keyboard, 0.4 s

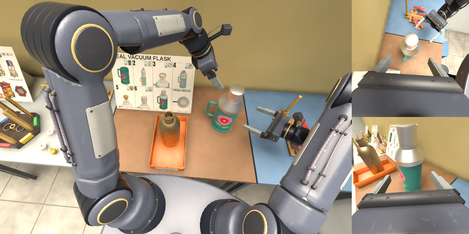R 332 622 382, -73 28 63, 65 0 76, 110. L 150 442 455, 55 83 1, 2 0 -100, 100. Base. Head 13 58. Camera 798, 0 85 53, 100 0 0

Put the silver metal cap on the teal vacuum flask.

esc
